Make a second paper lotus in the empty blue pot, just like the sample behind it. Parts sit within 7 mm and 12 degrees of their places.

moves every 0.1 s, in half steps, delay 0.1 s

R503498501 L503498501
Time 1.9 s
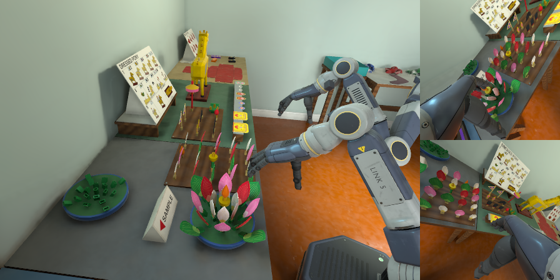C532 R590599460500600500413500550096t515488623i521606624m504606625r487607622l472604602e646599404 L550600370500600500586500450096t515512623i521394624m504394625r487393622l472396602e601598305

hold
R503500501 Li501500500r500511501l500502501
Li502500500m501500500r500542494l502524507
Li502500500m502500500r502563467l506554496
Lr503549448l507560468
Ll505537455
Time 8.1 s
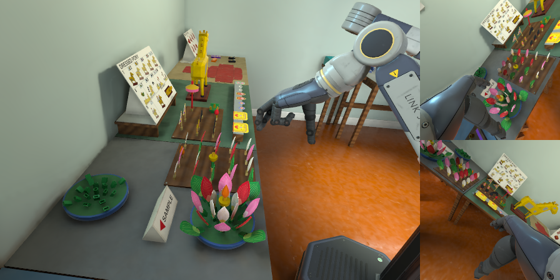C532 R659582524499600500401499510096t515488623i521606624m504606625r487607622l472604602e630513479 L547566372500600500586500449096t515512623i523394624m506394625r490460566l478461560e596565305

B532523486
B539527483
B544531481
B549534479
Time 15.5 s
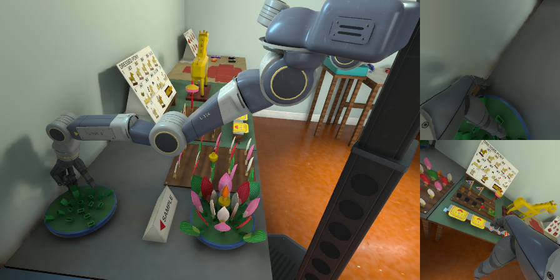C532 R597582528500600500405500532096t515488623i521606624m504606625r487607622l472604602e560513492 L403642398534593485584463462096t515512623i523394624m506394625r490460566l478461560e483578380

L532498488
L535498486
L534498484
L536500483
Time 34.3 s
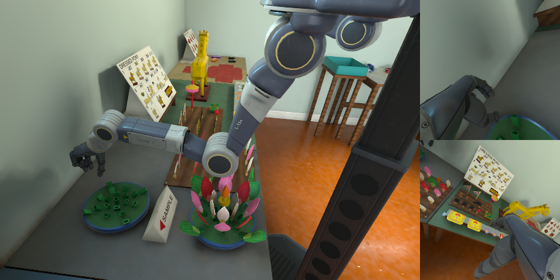C532 R597568528500600500405500532096t515488623i521606624m504606625r487607622l472604602e560499492 L414627409490599495589507456030t515478624i524434625m506431625r490460566l478461560e515588378

L541484607494488510500t500497500m500503500
L553486601493488508500t500497500
L564486595493488508500t500497499i500503499m500503499r500500499l501500499
L573486586493488508500t500498500i500501500m500501500r499500500l501500500
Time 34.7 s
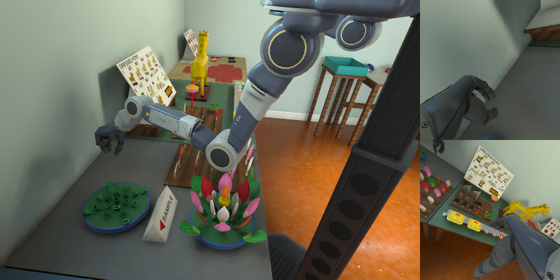C532 R597568529500600500405500532096t515488623i521606624m504606625r487607622l472604602e560499492 L423624432484598489592511463021t515472624i524436625m506436625r490460566l478461560e520589384

L582486578493488508500t500496499i499502499m500502499l500500499
L591486569491488509500t500500501i500499501m500499501r500500501l500500501
L597486559491488509500l501500500
L602488548492488506500l501500500
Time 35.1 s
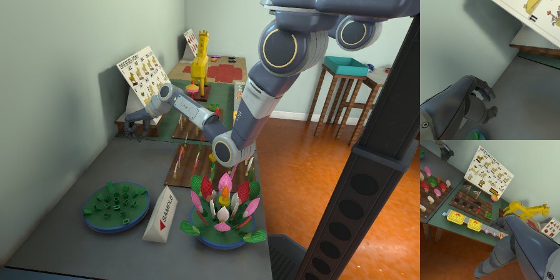C532 R597568529500600500405500532096t515488623i521606624m504606625r487607622l472604602e560499492 L442621449478596481594516471017t515469624i524437625m506437625r490460566l479461560e525590388

L608488538492488506500
L612488527492488506500
L612488520491488505500
L614488510491488505500
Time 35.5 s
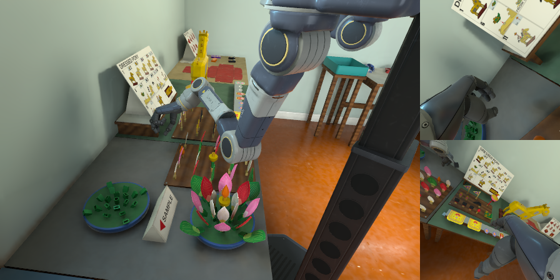C532 R598568529500600500405500532096t515488623i521606624m504606625r487607622l472604602e560499492 L469618457475593472596520479019t515470625i524436626m506436626r490460567l479461560e530590391

L614490501491490505500
L611494491490490503500
L605498485490490503500
L582514484492492502500
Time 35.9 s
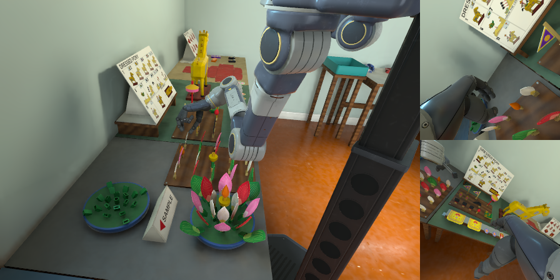C532 R598568529500600500405500532096t515488623i521606624m504606625r487607622l472604602e560499492 L493616456473589465596524485019t515470625i524436626m506436626r490460567l479461560e534590392

L554530487494494501500
L527532490
L506526494
L500516496
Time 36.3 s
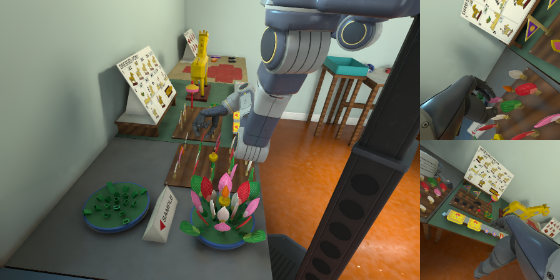C532 R598568529500600500405500532096t515488623i521606624m504606625r487607622l472604602e560499492 L501622454473588462596524487019t515470625i524436626m506436626r490460567l479461560e536590392

hold
hold
hold
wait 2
L497500499
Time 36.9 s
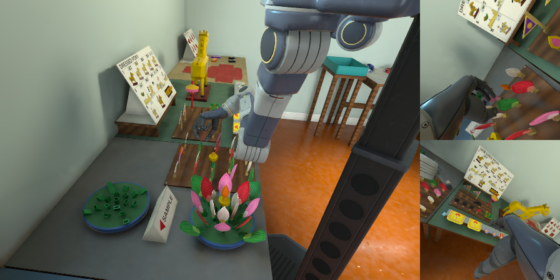C532 R598568529500600500405500532096t515488623i521606624m504606625r487607622l472604602e560499492 L501623454473588461596524487019t515470625i524436626m506436626r490460567l479461560e536590392

hold
hold
hold
L499504498
L498512496
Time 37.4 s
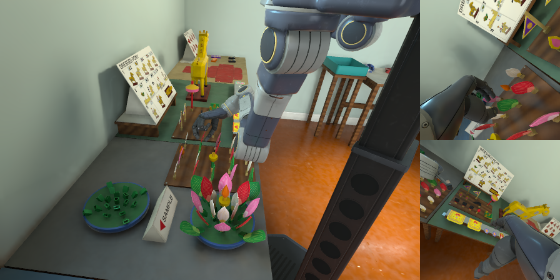C532 R598568529500600500405500532096t515488623i521606624m504606625r487607622l472604602e560499492 L500624454473588461596524487019t515470625i524436626m506436626r490460567l479461560e536590392

L496522497501500497500
L494530497500500496500
L490534498500500496500
L490536498
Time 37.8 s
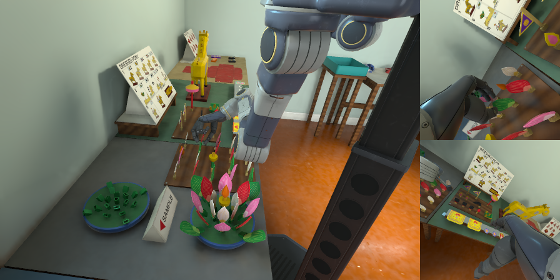C532 R598568529500600500405500532096t515488623i521606624m504606625r487607622l472604602e560499492 L499629454475589461597521487019t515470625i524436626m506436626r490460567l479461560e536591391

L493536499501500497500
L495534498500500496500
L495524498
L497514499
